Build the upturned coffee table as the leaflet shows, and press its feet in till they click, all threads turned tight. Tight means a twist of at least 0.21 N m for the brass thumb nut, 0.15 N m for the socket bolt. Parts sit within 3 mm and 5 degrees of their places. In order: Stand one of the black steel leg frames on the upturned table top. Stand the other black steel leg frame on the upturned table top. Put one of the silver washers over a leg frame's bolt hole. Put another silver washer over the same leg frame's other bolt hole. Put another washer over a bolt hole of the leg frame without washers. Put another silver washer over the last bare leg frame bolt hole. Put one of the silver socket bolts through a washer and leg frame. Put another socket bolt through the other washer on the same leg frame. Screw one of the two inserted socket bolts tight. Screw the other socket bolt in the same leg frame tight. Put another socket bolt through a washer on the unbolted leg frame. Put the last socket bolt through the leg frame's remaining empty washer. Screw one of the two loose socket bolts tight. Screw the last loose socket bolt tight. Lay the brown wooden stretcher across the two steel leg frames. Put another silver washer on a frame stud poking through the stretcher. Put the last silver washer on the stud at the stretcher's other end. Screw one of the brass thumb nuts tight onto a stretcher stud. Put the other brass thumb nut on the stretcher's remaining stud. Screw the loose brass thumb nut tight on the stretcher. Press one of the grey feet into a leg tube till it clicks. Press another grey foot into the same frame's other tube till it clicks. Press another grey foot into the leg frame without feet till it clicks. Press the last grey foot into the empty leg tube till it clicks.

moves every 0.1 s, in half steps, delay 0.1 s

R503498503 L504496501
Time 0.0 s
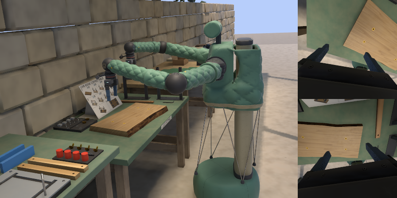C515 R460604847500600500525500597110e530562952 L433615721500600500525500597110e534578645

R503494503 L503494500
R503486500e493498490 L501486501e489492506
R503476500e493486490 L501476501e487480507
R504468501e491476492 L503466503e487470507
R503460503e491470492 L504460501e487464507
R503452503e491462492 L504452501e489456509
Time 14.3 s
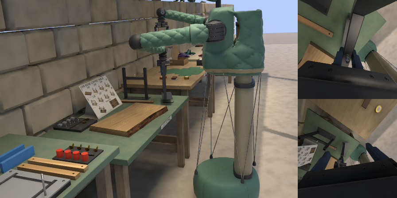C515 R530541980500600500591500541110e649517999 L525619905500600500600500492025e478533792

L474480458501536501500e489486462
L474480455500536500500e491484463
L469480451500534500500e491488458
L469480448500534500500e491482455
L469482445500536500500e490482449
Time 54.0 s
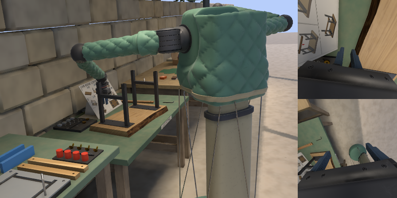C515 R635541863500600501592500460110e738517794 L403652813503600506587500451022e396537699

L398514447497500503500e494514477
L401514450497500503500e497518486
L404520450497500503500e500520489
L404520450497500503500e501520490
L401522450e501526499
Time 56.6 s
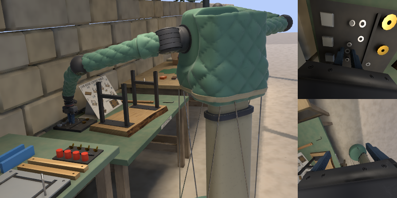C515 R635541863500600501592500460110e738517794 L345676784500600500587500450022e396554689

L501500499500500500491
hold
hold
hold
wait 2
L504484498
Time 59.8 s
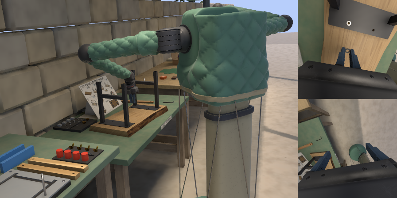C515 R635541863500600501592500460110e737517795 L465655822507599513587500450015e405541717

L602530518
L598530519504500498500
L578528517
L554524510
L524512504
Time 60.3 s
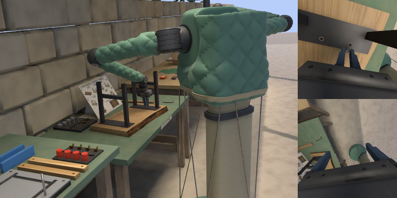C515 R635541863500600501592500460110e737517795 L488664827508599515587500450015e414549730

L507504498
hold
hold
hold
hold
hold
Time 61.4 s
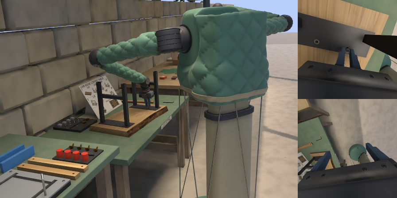C515 R635541863500600501592500460110e737517795 L489667827508599515587500450015e416551732

L500514500
L500506497
L500502497
L500500497
hold
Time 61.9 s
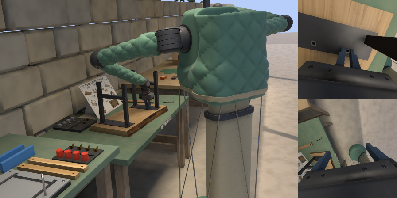C515 R635541863500600501592500460110e737517795 L489670828508599515587500450015e416552732

hold
L500500497500500500508
hold
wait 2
L497484492
L488458483
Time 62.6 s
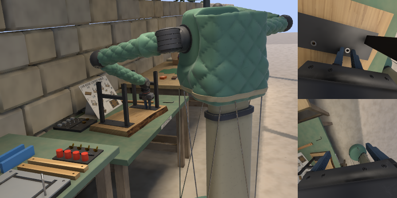C515 R635541863500600501592500460110e737517795 L489669827508599515587500450023e416552732

L474432469500498500500e473462474
L458420451497496500500e461450457
L444418438496492502500e455448443
L439424436496490502500e458452440
L435426435496486502500e459458433
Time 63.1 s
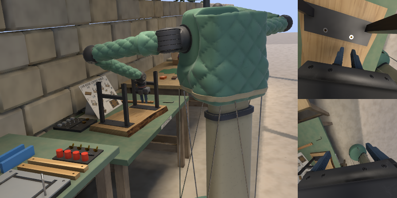C515 R635541863500600501592500460110e737517795 L479652817507599514589500454023e405539717

L434428436496482502500e463462431
L432428435494478503500e465460427
L434428436493472502500e469460429
Re490498510 L434426436493468502500e473462427
L435424438493464502500e474464426
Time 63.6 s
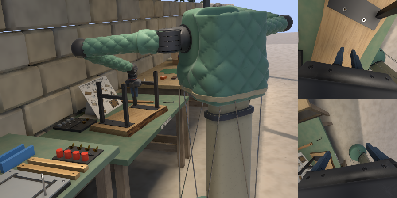C515 R635541863500600501592500460110e737517795 L462633800503599510596500473023e394527695

L436422439494466500500e479468427
Re490500513 L436418439494468500500e481466424
L436422439496474502500e484470421
L438424440496480502500e487474421
L438422440496482499500e491474422
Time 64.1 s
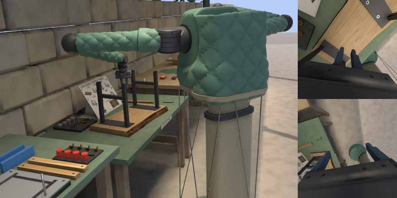C515 R635541863500600501592500460110e737517795 L445613784500600507600500500023e389518671

L436424439496484499500
L436424436497488500500
L438426438497490500500
L436424436497490500500
L438426438497490500500
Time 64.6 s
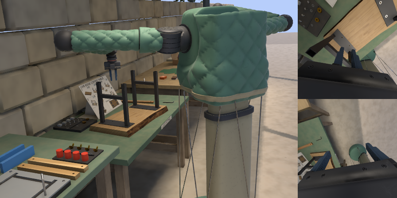C515 R635541863500600501592500460110e737517795 L429593768500600504599500513023e389515646

L438424438497492500500
L438426438497492500500e510492435
L438426438497494500500
L438426438497494500500
L436426436497494500500
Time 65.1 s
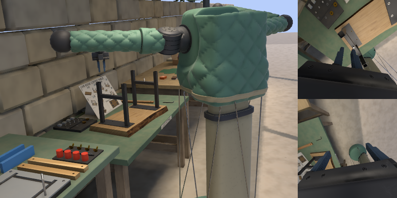C515 R635541863500600501592500460110e737517795 L412573752500600502598500520023e392515624

L435430435497494500500
L442440442497494500500
L455456454497496500500
L475478474
L488490489
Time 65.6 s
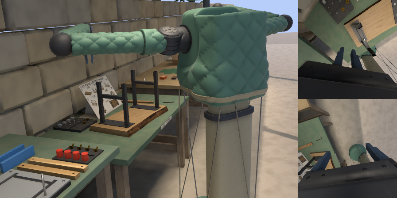C515 R635541863500600501592500460110e737517795 L398559738500600500597500524023e395517612

hold
hold
hold
hold
hold
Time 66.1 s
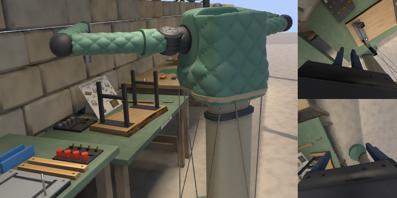C515 R634541863500600501592500460110e737517795 L397558738500600500597500524023e395517611

L504498496
hold
hold
hold
B500501502
B501504507
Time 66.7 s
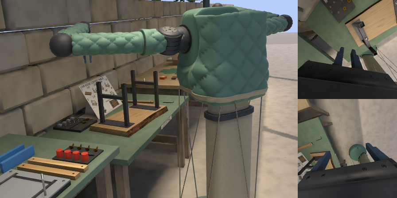C515 R634541863500600501592500460110e737517795 L397558737500600500597500525023e395517611

B501508514
B501512522
B502516530
B503520537
B503524545
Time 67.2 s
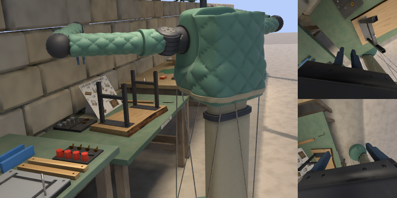C515 R609541864500600501595500469110e717517806 L385558717500600500594500534023e395517591

B503527550
B503531559
B503533563
B503536569
B504539573
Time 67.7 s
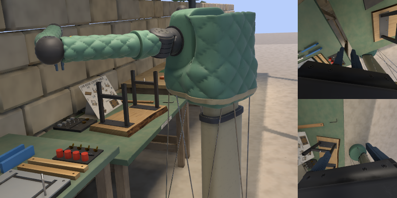C515 R552541858500600500600500490110e670517824 L364558666500600500585500553023e401517545

B504542578
B504543579
B503544583
B503546586
B504545585
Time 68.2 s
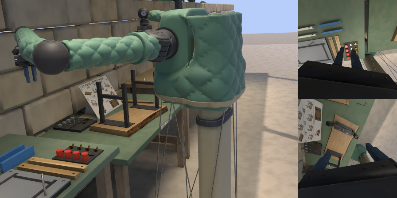C515 R476541829500600500598500520110e600517831 L354558590500600500566500576023e425517485

B504546586
B503545585
B503546585
B504544582
B504542578
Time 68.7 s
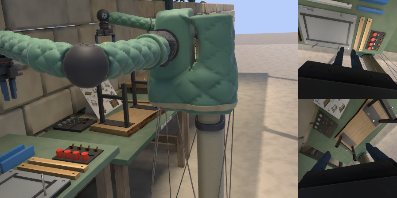C515 R411541775500600500587500549110e527517816 L368558511500600500539500592023e468517433

B503540575
B503538573
B503535567
B503533561
B503530556
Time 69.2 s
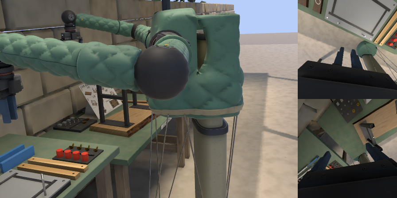C515 R372541719500600500572500570110e474517788 L398558452500600500514500599023e514517402

B503526550
B503523543
B502519535
B502514527
B501510520
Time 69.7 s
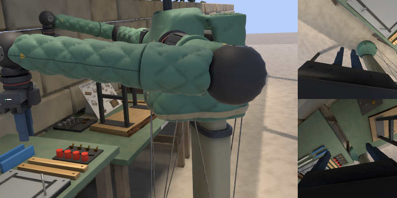C515 R357541684500600501561500579110e450517769 L419559423500600500500500600023e539517391

B501506512
hold
hold
hold
hold
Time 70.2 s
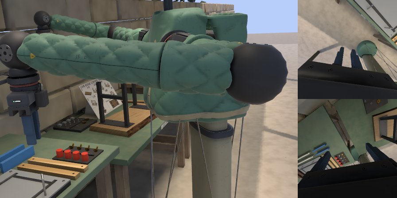C515 R354541677499600500559500581110e443517762 L424558419500600500497500600023e547517389

hold
R503500503500510500460
R502504507500520500460
R500516514500530500460
R498528520500536500460
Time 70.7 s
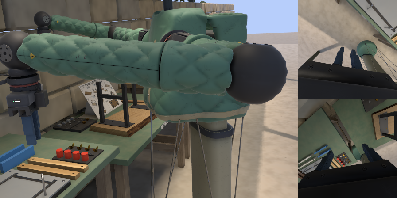C515 R354543679500600500569500572070e444518763 L425558418500600500497500600023e547517389

R498538526500540500460
R498542526500540500460
R499544527500540500480
R499546527500540500500
R499548530500538500500
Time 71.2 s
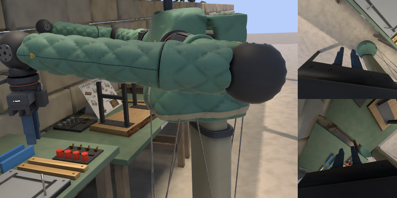C515 R353555685500600500590500543023e449520765 L424558419500600500498500600023e547517389

R498550531501538501500
R497552535501538501500
R497554538499540501500
R498562545499540501500
R500564547500538500500
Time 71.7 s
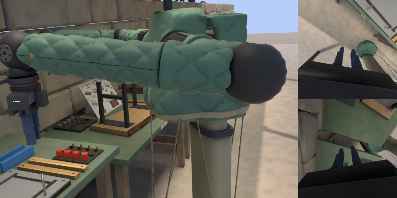C515 R351568694500600500599500512023e453522767 L424558419500600500498500600023e547517389

R498568551500540500500
R496570557500540500500
R496574560501540501500
R497578561501538501500
R496580565500538500500
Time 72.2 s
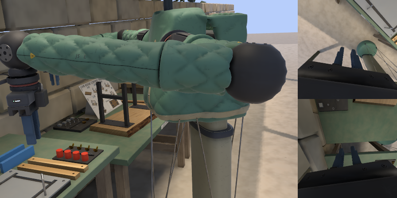C515 R350588708500600501597500475023e460524769 L424558419500600500498500600023e547517389

R496582568499540501500
R497586569501540501500
R497586569501538501500
R494584569500538500500
R494586569500540500500
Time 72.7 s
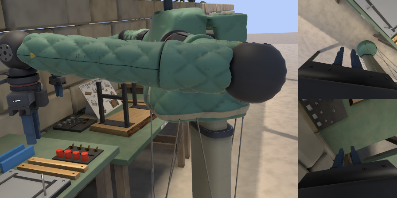C515 R348611727501600500582500442023e463525770 L424558419500600500498500600023e547517389

R494584564500540503500
R497582561500538503500
R498578557501538501500
R495578554501540501500
R495574548501540501500
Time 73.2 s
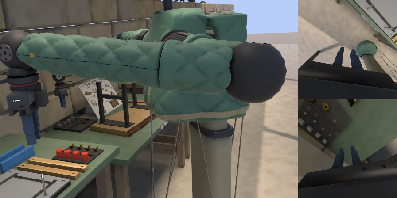C515 R346637745500600500552500415023e458528769 L424558419500600500498500600023e547517389

R497570541500538500500
R498568537500538500500e459514485
R497568535501538501500e457512484
R495568531501538501500e454514481
R496566527501538501500
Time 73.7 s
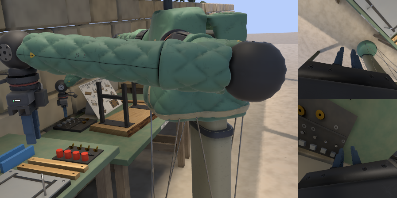C515 R345657756501600500519500402023e449531765 L424558419500600500498500600023e547517389

R498558520501532501500
R500548514501524501500
R502526507500514500500
hold
R503496497
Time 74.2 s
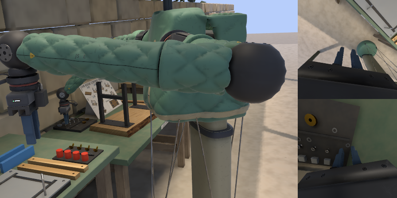C515 R344667759501600500500500400023e444534763 L424558419500600500498500600023e547517389

hold
hold
hold
R501496499
R500494494
hold
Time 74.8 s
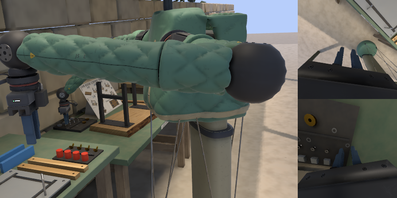C515 R344667759501600500500500400023e444534763 L424558419500600500498500600023e547517389

hold
hold
R501516499
R501534499
R501538499
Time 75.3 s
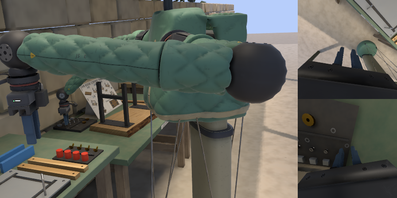C515 R344671758501600500501500400023e441536761 L425558419500600500497500600023e547517389

R503530500
R503520497
R503510500
hold
hold
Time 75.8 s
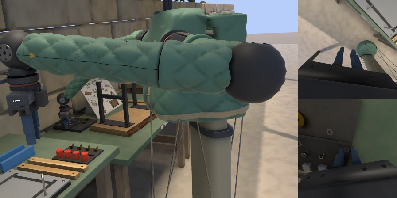C515 R343676758501600500500500400022e439538760 L424558419500600500498500600023e547517389

hold
hold
R503498500500500500491
hold
hold
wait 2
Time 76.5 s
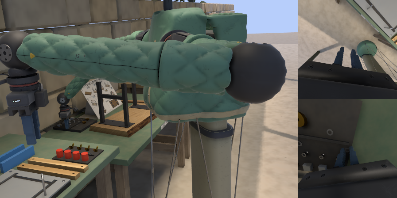C515 R344676758500600500500500400015e439538760 L424558419500600500498500600023e547517389

hold
R504482498500502500500
R509466503500506500500
R519456512500516500500
R530456518500526500500
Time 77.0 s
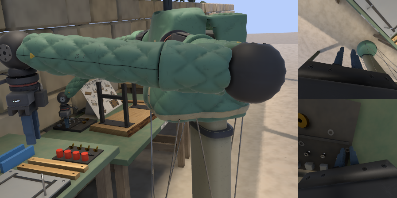C515 R345673759501600500497500400015e443536762 L424558419500600500498500600023e547517389

R539460523500534497500
R544462526500538497500
R546464527500540497500
R549466527498540496500
R549468527497540497500
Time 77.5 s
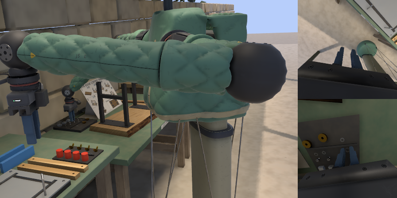C515 R355663766503600500465500406015e456531768 L424558419500600500498500600023e547517389

R551472527499538499500
R557474530500538497500
R561476531498538496500
R569478533497540497500e554488513
R574482532497540497500e561490511
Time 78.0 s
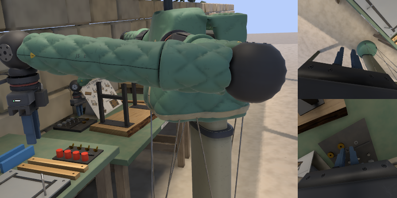C515 R368658773504600497437501422015e467527771 L424558419500600500498500600023e547517389

R586490532497540497500e564488514
R594496529496538499500e565484513
R608506523496538499500e571480510
R611510512496538499500e571480507
R609514496494540497500e568480504
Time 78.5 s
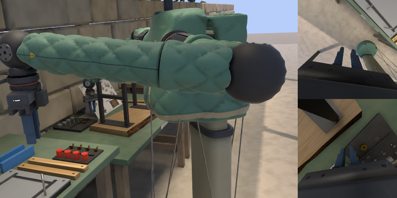C515 R394657782504600492412500453015e490521775 L424558419500600500498500600023e547517389

R603512485494540497500e564484503
R594510474497538497500e558480500
R581508467497538500500e551480499
R578506459496540499500e549482498
R570500456496538499500e545476496
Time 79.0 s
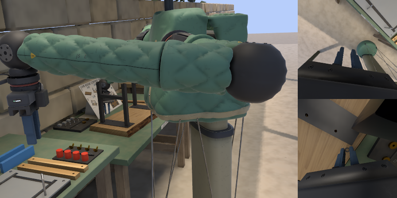C515 R418661776501599487401500488015e507515776 L424558419500600500498500600023e546517389

R567504453497538500500e540480496
R564502451497540500500e541480495
R560500449497538500500e535478495
R558502448497538500500
R557502446496538502500
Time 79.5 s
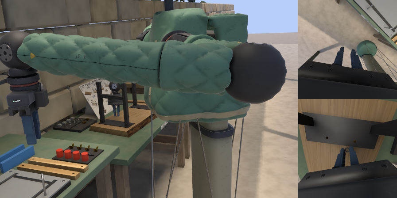C515 R435662764497599485403500523015e518509774 L424558419500600500498500600023e546517389

R554506447496538502500e521484495
R543508455497530500500e514492497
R529510467499522501500e504500498
R515506481
R506500494500504500500
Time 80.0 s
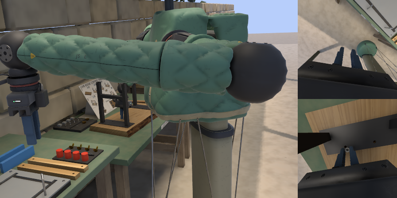C515 R446664752491598485413500549015e522507773 L424558419500600500498500600023e546517389

hold
hold
hold
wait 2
R503498503
hold
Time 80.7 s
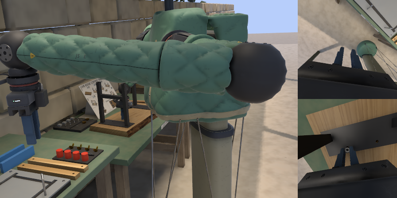C515 R446664752491598485413500550015e521507773 L424558419500600500498500600023e546517389

hold
hold
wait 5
R501510499
R501522496
R500522497
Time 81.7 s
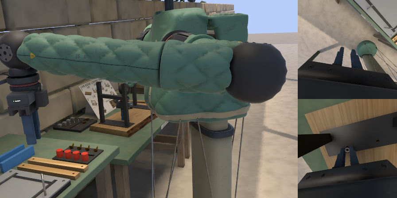C515 R446666752491598485413500550015e521507774 L425558419500600500498500600023e546517389

R501516499
R503508500
R501502499
R501500499
hold
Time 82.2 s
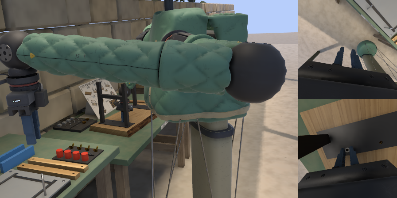C515 R446670752491598485413500550015e517509774 L424558419500600500498500600023e546517389

hold
hold
R501500499500500500507
hold
hold
hold
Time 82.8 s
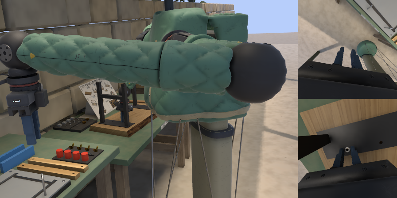C515 R446670752492599485413500550022e517509774 L424558419500600500498500600023e546517389

R502490504500496500500
R503472511500488500500e523488497
R502460521501478499500e527484495
R498462531504470498500e515488495
R485468536504464498500
R477472542504462498500
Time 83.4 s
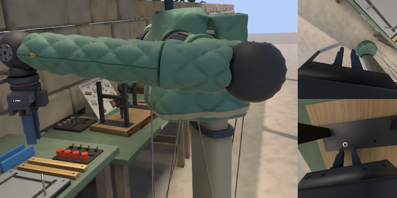C515 R446663757495599486406500533022e521506773 L425558419500600500497500600023e546517389

R464474546506462500500
R451478548506462500500e479510505
R437480554506462500500e469520506
R423482557506462500500e456522508
R413484556506464500500e445524508
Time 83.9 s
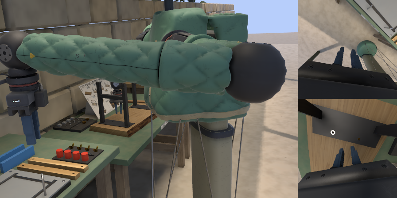C515 R432657770500599489400500498022e515509774 L424558419500600500498500600023e546517389

R405486556504462501500e434532508
R403492552504462501500e428532506
R403494546504462501500e424534504
R405498539506462503500e424534502
R410498533504462504500e424526499
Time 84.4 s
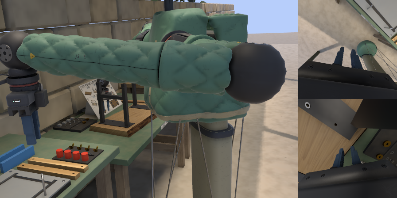C515 R407655784503600493407500464022e497517776 L424558419500600500498500600023e546517389

R417506526504462501500e424530496
R418504522504462501500
R423506514503462503500
R429508510503462503500
R432510507503462503500
